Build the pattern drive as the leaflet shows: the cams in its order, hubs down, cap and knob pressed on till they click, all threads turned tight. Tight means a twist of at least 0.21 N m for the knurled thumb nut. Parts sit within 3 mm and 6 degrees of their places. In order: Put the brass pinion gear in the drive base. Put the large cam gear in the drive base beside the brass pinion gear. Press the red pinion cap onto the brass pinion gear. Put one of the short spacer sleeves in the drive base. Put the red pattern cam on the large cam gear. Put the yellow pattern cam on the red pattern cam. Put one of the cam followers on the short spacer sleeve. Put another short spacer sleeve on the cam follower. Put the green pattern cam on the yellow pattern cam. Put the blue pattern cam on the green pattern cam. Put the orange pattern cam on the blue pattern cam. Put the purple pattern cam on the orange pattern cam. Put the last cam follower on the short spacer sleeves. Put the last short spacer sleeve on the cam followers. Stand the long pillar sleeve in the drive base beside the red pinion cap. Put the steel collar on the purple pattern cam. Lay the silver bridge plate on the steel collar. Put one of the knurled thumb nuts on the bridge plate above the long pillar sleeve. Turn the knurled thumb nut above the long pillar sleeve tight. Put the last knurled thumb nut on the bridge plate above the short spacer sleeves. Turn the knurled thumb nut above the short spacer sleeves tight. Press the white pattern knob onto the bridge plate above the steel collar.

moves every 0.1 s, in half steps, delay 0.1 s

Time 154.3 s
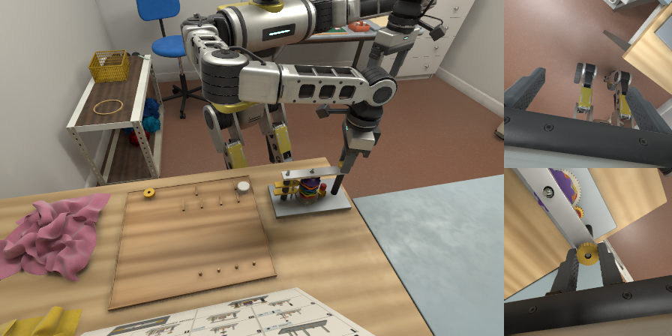C544 R564615364500600500516500599027e491556362 L595584421500600500416500446110e633544481

R500500500500614500500
R500500500500618500500
R500500500500618500500
R500500500500618500500
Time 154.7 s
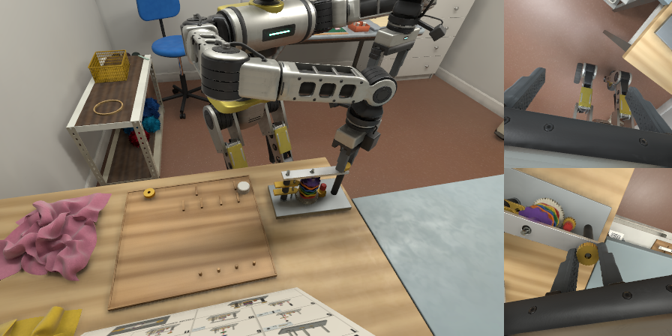C544 R564615364500600500581500558027e491554362 L595584421500600500416500445110e633544481

R500500500500618500500
R500500500500618500500
R500500500500620500500e501488502
R500500500500620500500
